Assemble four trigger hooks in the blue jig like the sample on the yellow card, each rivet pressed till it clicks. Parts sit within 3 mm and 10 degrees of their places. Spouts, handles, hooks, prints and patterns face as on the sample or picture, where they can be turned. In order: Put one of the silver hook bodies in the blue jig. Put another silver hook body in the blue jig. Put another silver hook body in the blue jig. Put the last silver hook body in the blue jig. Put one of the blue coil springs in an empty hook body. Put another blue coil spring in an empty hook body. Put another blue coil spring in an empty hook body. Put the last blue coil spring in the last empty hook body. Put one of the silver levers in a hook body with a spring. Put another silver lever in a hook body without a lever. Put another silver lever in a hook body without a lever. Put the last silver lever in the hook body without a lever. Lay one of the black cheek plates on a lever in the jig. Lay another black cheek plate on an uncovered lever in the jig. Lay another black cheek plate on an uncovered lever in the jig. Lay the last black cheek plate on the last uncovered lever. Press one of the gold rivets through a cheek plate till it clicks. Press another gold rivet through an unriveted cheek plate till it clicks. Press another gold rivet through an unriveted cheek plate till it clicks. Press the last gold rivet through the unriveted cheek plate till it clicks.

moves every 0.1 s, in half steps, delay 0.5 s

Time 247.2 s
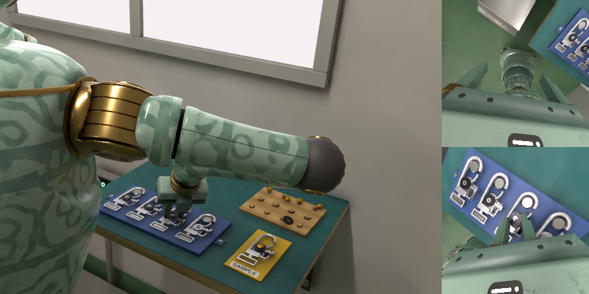C526 R479652471479589540596511527025e542580403 L397613476501600499598499478110e331530493

R501496496497490495500
R501498494493480493500
R501500494494474491500
R500500498494474491500
R500500500497484495500
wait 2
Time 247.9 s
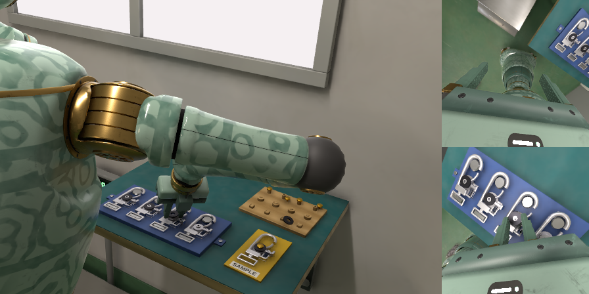C526 R480652470479590538595510530025e542580403 L397613476501600500598499478110e331530493

hold
R498500500498500498500
R498500500497502495500
R500502500493502493500
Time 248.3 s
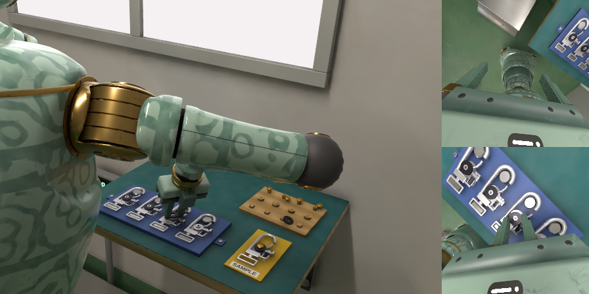C526 R480652470478593531589506545025e542579406 L397613476501600500598499478110e331530493

R500502498489500492500
R500502498484500491500
R500500500480500488500
R500500500476498487500
R500502500474498488500
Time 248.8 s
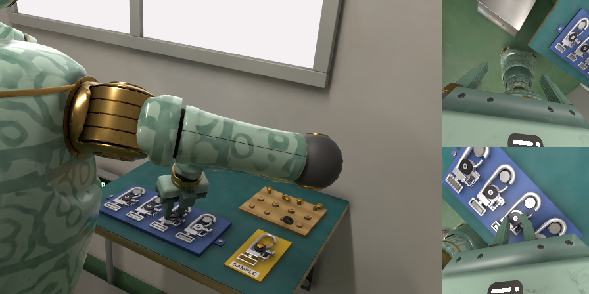C526 R480652470480593530589505545025e542580406 L397613476501600500598499478110e331530493

R500502500477500491500
hold
hold
hold
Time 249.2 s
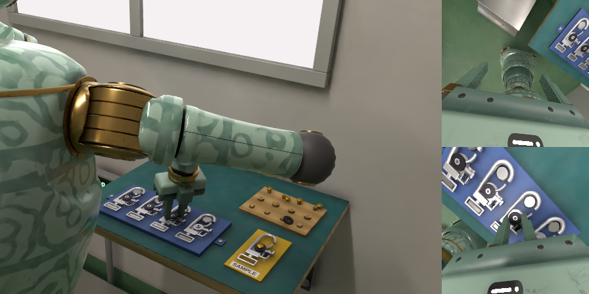C526 R480653470487597520590503544025e540581413 L397613476501600500598499478110e331530493

R500502498498500500500
R500502498493500494500
R500502500491500494500
hold
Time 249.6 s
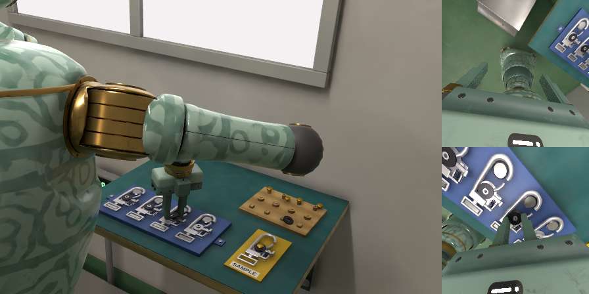C526 R480653470493600505590504544025e538582421 L396613476501600500598499478110e331530493

hold
hold
hold
R500500498
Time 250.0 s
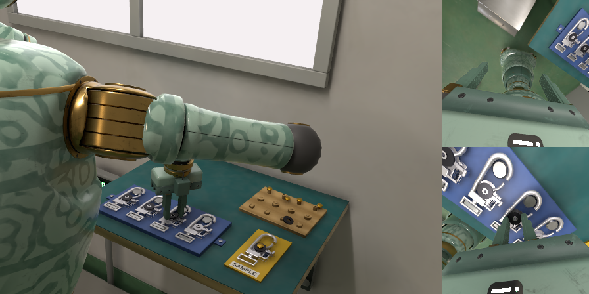C526 R480653470495600503590503544025e537582423 L396613476501600500598499478110e331530493

R500498498500500500508
hold
hold
hold
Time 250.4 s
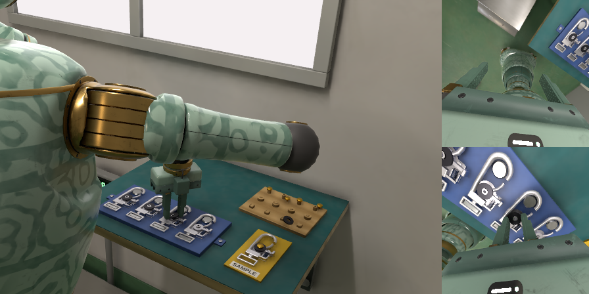C526 R480653470496600501590503544025e537582424 L396613476501600500598499478110e331530493

R498498500
R498486500
R500476500500502500500
R510472500500510498500
R522474501498522498504
R541482500496542497500
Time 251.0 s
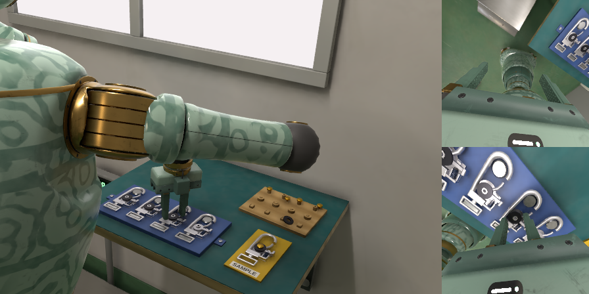C526 R480653470496600501590503544033e537582424 L397613476501600500598499478110e331530493

R557488501496560499500
R567494502496570499500
R571496502494574499500
R571498502494574499500
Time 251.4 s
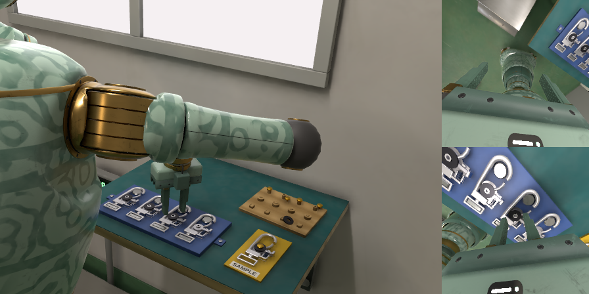C526 R481649470496600501591503541033e537580424 L396613476501600500598499478110e331530493

R571500502494574499500
R571500500494572501500
R571498500493574503500
R571498502495574503500
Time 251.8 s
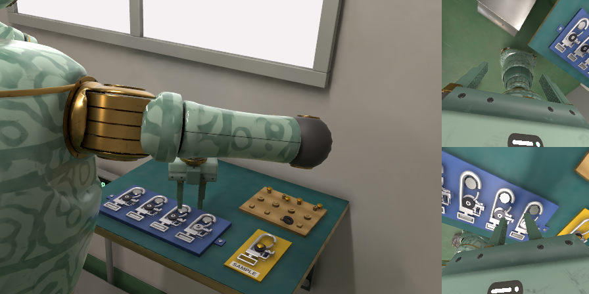C526 R492646470497600500600503503037e540576417 L397613476501600499598499478110e331530493

R571500502495574503500
R571500500495574503500
R571500500495574503500
R571500502497572504500
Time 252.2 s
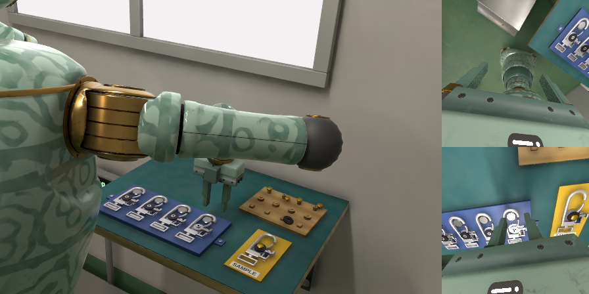C526 R507646471497600497587502450037e542573411 L397613476501600499598499478110e331530493

R571498502499574504500
R571498502499574504500
R571500502499572506500
R569504502501570506500
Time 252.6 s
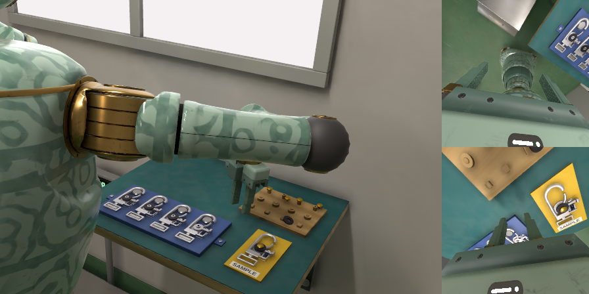C526 R522646471492600496547501412037e543571406 L397613476501600499598499478110e331530493

R563508501501566504500
R547514499502550502500
R531520500502532500500
R514520501500516500500
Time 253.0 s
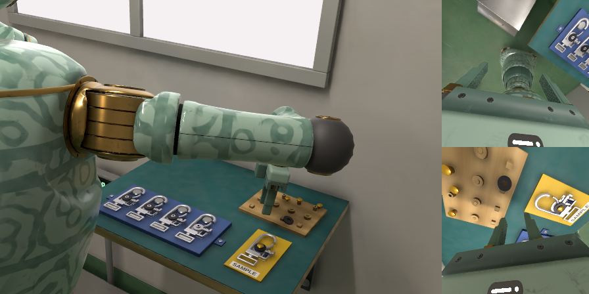C526 R537646472487599500494500400037e544570402 L397613476501600500598499478110e331530493

R504516501500504500500e500498510
hold
R500500500
R498500498
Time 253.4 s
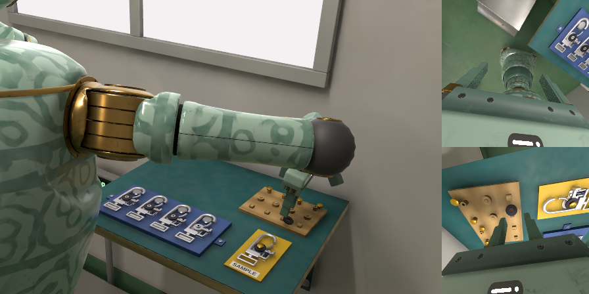C526 R550648472485599507450499413037e544571401 L397613476501600500598499478110e331530493

hold
hold
R500508498
R500518498
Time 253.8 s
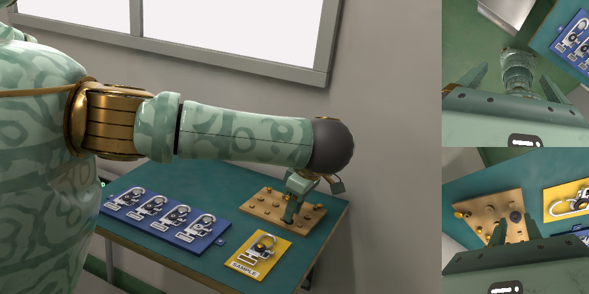C526 R552651473485599508444499417037e544571403 L397613476501600500598499478110e331530493

R500518500
R498512502
hold
hold
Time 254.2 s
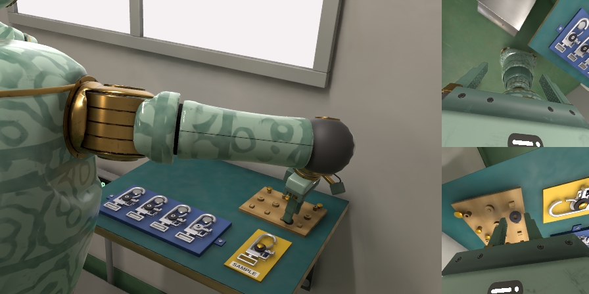C526 R552652472485599508445499417037e544571402 L397613476501600499598499478110e331530493

hold
R500498500500500500482
hold
hold
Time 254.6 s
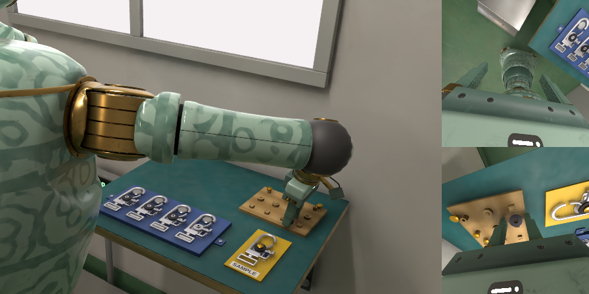C526 R552655473485599508445499417037e543572404 L397613476501600499598499478110e331530493

R500500498
hold
R500500498500500500493
R500498500500500500504
hold
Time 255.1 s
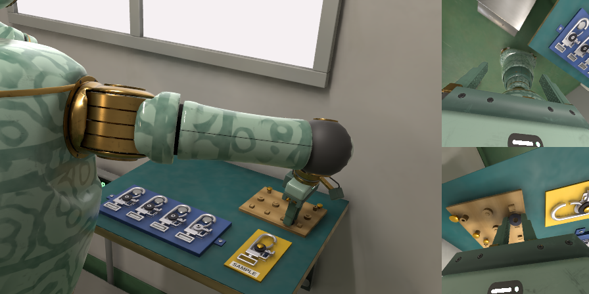C526 R552655473485599508445499417025e543572404 L397613476501600500598499478110e331530493

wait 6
R498482498
R498466498
R490460498500490498500
R478466496498476498500
R459476492497458495500
R441484490498440491500
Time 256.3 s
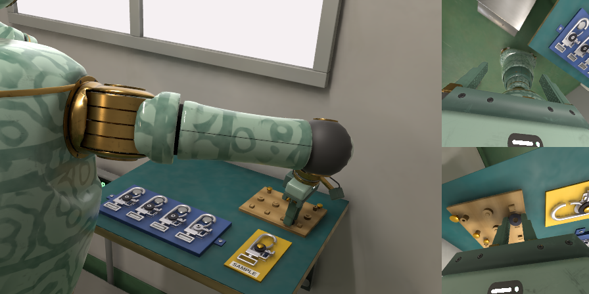C526 R552655473485599508445499417025e543572404 L397613476501600499598499478110e331530493

R431492488498428489500
R429496486498426489500
R429500486500426490500
R428500485502424490500
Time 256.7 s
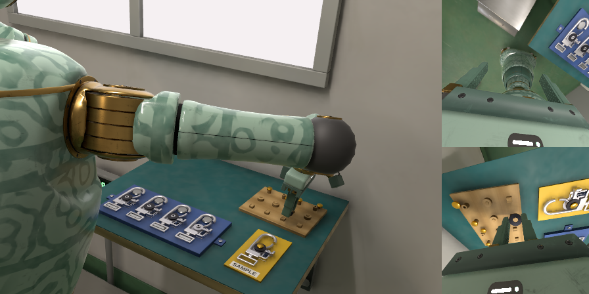C526 R549647472486599506455499411025e544570401 L397613476501600499598499478110e331530493

R428500485502424492500
R428498485504424493500
R429498486506426491500
R429500486507426493500
